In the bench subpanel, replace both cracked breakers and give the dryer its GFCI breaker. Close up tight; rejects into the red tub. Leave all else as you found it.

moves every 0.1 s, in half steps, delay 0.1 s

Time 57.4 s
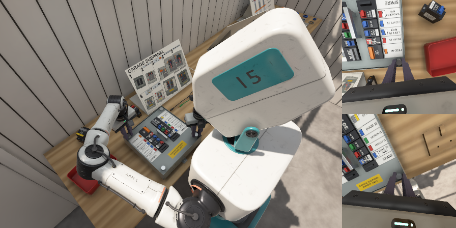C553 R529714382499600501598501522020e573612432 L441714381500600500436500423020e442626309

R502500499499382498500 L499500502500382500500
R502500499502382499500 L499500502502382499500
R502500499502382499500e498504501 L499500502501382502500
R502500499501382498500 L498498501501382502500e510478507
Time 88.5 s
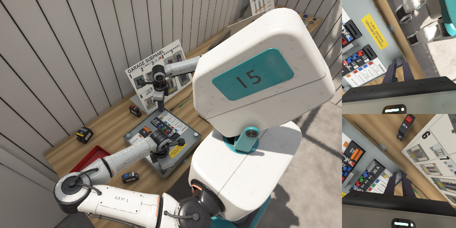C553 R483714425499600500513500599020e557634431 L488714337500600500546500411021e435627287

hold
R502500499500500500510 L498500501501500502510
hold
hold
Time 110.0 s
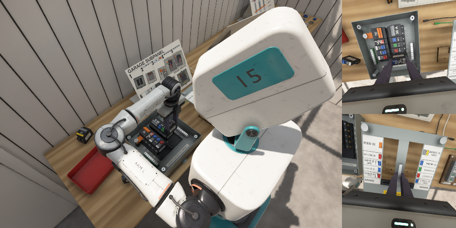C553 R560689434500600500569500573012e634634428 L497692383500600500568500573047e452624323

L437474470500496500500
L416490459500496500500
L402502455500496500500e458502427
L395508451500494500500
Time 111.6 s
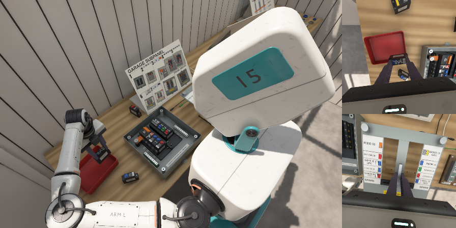C553 R560689434500600500569500573012e634634428 L416697348500600500557500582047e433631275

L490520494500500500500
L498510499
hold
hold
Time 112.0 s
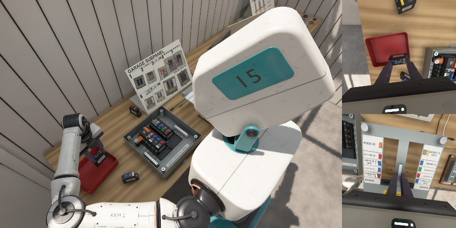C553 R560689434500600500569500573012e634634428 L413701347500600500556500583047e433633274

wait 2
L499506498
L499518498
L499532498
L500544500
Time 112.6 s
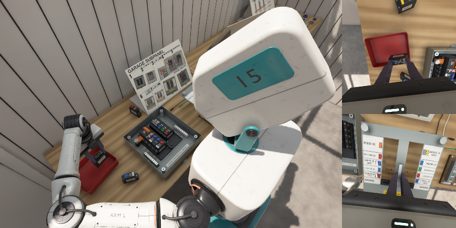C553 R560689434500600500569500573012e634634428 L413702347500600500556500583047e433634274

L501552498
L499554498500498500500
L499544498
L500532500
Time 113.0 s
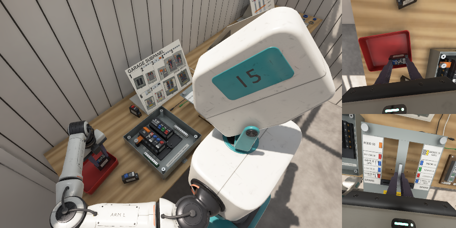C553 R560689434500600500569500573012e634634428 L413713346500600500556500583047e433638274

L500518500
L500510500
hold
hold
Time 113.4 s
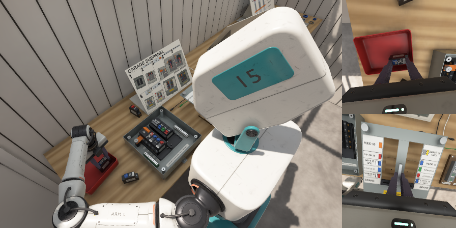C553 R560689434500600500569500573012e634634428 L413719347500600500556500583047e433640275

L499498498
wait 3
L500500500500500500515
hold
hold
L501498498
hold
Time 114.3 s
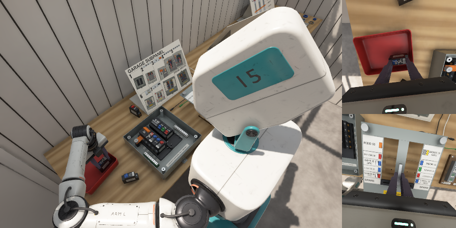C553 R560689434500600500569500573012e634634428 L413719347500600500556500583047e433640275

hold
L500496500
L500486500
L504474501
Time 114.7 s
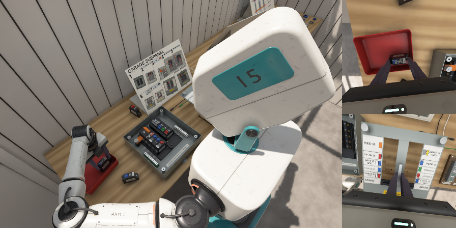C553 R560689434500600500569500573012e634634428 L413719346500600500556500583062e433640275

L512464505
L525460516500502500500
L543462527500504500500e501476518
L560474537500506500500
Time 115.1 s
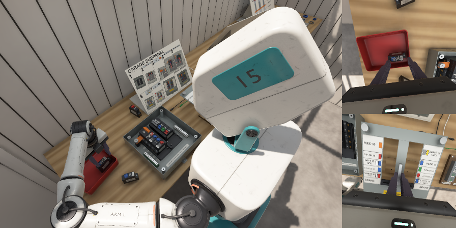C553 R560689434500600500569500573012e634634428 L416711348500600500556500583062e433637275

L576486549500508500500
L589494556500508500500
L592498559500508500500
L594500559499508498500
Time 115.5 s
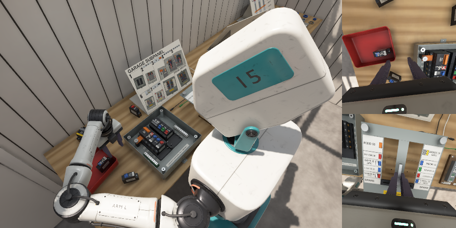C553 R560689434500600500569500573012e634634428 L432707359499600500560500580062e433635283

L594502559499508498500
L591502557502508499500
L589502556502506499500e524492570
Re500498500 L579504550502506499500e524496564
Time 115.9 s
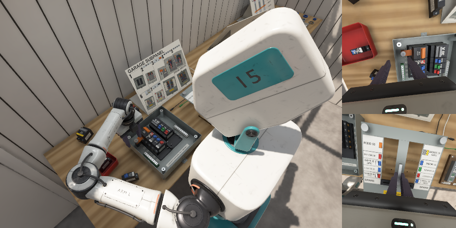C553 R560689434500600500569500573012e634634428 L453708372499600500565501576062e437635298

L563506540502506499500
L543510527
L525512516
L512508507500502500500
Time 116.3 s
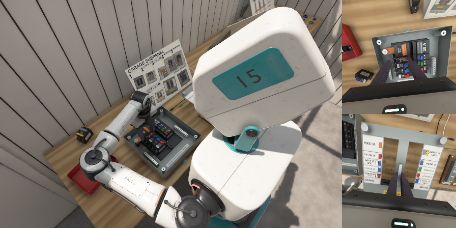C553 R560689434500600500569500573012e634634428 L466709380499600500568500574062e442635310

L504504501
hold
hold
hold
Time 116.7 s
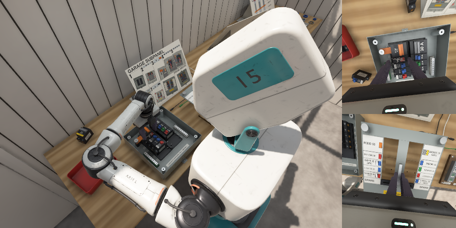C553 R560689434500600500569500573012e634634428 L469710382499600500568501573062e442635312

L500500500
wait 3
L499502498
L499508498
L499514498
L500518500
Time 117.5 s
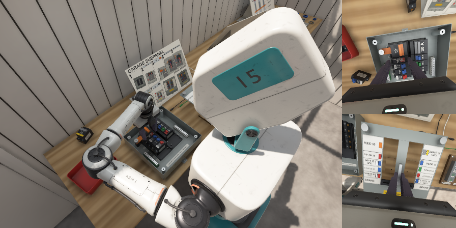C553 R560689434500600500569500573012e634634428 L469712382499600500568501573062e442636312

L500520500501500498500
L500520500
L499516498
L500510500
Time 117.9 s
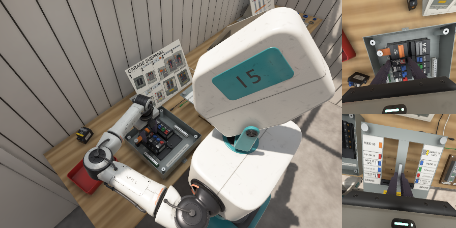C553 R560689434500600500569500573012e634634428 L469716382501600500568499573062e442638312

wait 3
L499500498500500500460
L499500498500500500460
L499500498500500500460
hold
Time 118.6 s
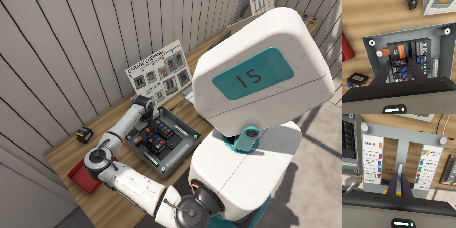C553 R560689434500600500569500573012e634634428 L469717382501600500568500573062e442639312

L500498500500500500460
L500498500500500500490
L500498500500500500490
L500498500500500500490
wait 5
L499496498
L499494498
L500490500
L500482500
L500470500
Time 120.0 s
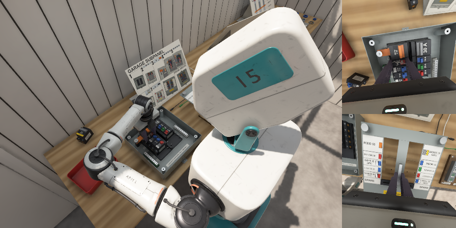C553 R560689434500600500569500573012e634634428 L469717382501600500568500573047e442639312

L501464498
L501460498
L499448498
L499436498
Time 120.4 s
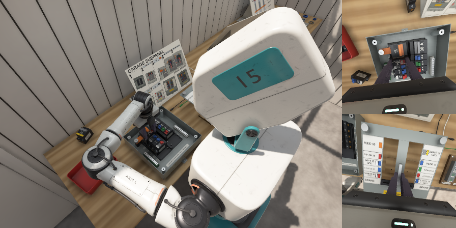C553 R560689434500600500569500573012e634634428 L469710382500600500568499573047e442635311

L499430498
L496430495
L488438489
L473452477500498500500
